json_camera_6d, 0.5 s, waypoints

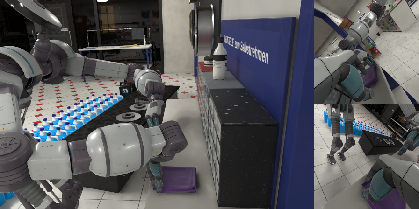R -4 295 937, 7 96 26, -38 -21 90, 13, tips 22 35 153, 23 81 155, 8 54 93. L 1 145 1109, 20 98 -6, 11 3 99, 31, tips 22 -22 153, 22 -94 154, 8 -54 93. Camera 1422, -5 -95 -31
{"right": {"position": [-0.004, 0.295, 0.937], "rotation": [-0.924, 0.163, -0.346, -0.375, -0.214, 0.902], "gripper": 0.013, "thumb": [0.022, 0.035, 0.153], "index": [0.023, 0.081, 0.155], "middle": [0.008, 0.054, 0.093]}, "left": {"position": [0.001, 0.145, 1.109], "rotation": [-0.973, 0.208, 0.099, 0.109, 0.034, 0.994], "gripper": 0.031, "thumb": [0.022, -0.022, 0.153], "index": [0.022, -0.094, 0.154], "middle": [0.008, -0.054, 0.093]}}

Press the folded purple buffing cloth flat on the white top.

{"right": {"position": [-0.005, 0.298, 0.939], "rotation": [-0.941, 0.151, -0.303, -0.331, -0.222, 0.917], "gripper": 0.000, "thumb": [0.022, 0.050, 0.149], "index": [0.025, 0.066, 0.151], "middle": [0.008, 0.053, 0.089]}, "left": {"position": [0.001, 0.145, 1.109], "rotation": [-0.973, 0.207, 0.099, 0.108, 0.034, 0.994], "gripper": 0.031, "thumb": [0.022, -0.022, 0.154], "index": [0.022, -0.093, 0.154], "middle": [0.008, -0.054, 0.093]}}
